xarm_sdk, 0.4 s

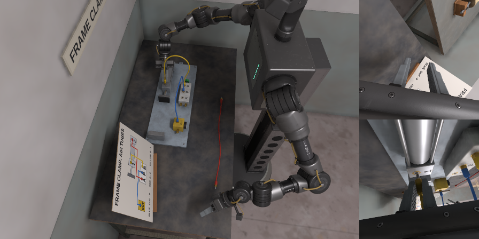R 551 -243 102, -2 72 -70, -100 -3 0, 13. L 334 566 138, 70 27 -66, 55 38 74, 34. Base. Camera 450 846 1389, 0 -53 -85, -100 -1 0
right.set_servo_cartesian([550.9, -243.0, 101.8, 179.9, 45.9, -88.5])
right.set_gripper_position(100)
left.set_servo_cartesian([333.8, 565.5, 138.3, 132.0, 6.8, 117.3])
left.set_gripper_position(264)
base.move(0.0, 0.0, 0.0)

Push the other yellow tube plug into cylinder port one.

right.set_servo_cartesian([551.1, -244.4, 84.2, 179.9, 45.9, -88.4])
right.set_gripper_position(0)
left.set_servo_cartesian([333.8, 565.8, 138.2, 132.0, 6.8, 117.3])
